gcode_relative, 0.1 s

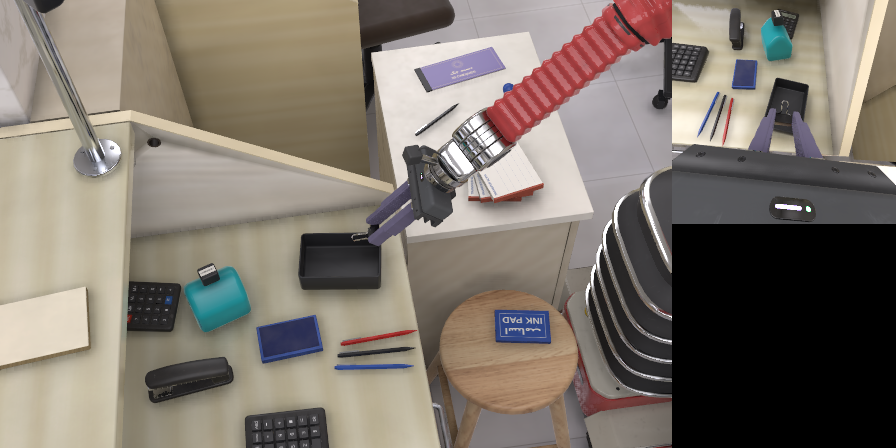R 772 62 886, 65 -2 -76, -5 -100 -1, 31. Camera 842 953 2122, 0 -59 -80, -99 11 -8

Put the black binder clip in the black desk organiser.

G91 G1 X15.4 Y-3.8 Z-6.2 A-0.4 B-0.2 C-0.8 S0.0
